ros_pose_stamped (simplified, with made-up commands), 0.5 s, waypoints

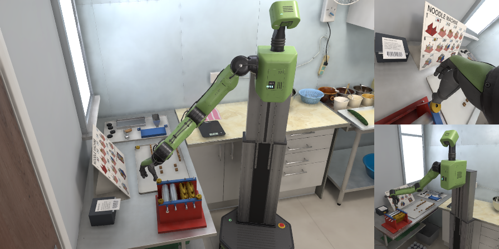R 414 -586 1002, 1 0 -100, -50 -86 0, 46, tips 7 18 122, 24 79 125, 6 79 126, -10 40 66. Base. Camera 1554 -163 1973, -86 -17 -49, -17 98 -3
pose: {position: {x: 0.4135, y: -0.5865, z: 1.0020}, orientation: {x: -0.966, y: 0.260, z: -0.005, w: 0.001}}
gripper: {position: 0.0461}
thumb: {thumb_x: 0.0065, thumb_y: 0.0179, thumb_z: 0.1225}
index: {index_x: 0.0236, index_y: 0.0792, index_z: 0.1255}
middle: {middle_x: 0.0061, middle_y: 0.0788, middle_z: 0.1256}
ring: {ring_x: -0.0099, ring_y: 0.0401, ring_z: 0.0658}
base: {forward: 0.0000, left: 0.0000, turn_left: 0.000}

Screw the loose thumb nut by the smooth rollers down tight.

pose: {position: {x: 0.4241, y: -0.5527, z: 0.9996}, orientation: {x: -0.966, y: 0.259, z: -0.009, w: 0.015}}
gripper: {position: 0.0597}
thumb: {thumb_x: 0.0129, thumb_y: 0.0050, thumb_z: 0.1209}
index: {index_x: 0.0236, index_y: 0.0789, index_z: 0.1254}
middle: {middle_x: 0.0060, middle_y: 0.0781, middle_z: 0.1257}
ring: {ring_x: -0.0099, ring_y: 0.0398, ring_z: 0.0655}
base: {forward: -0.0001, left: 0.0000, turn_left: -0.001}
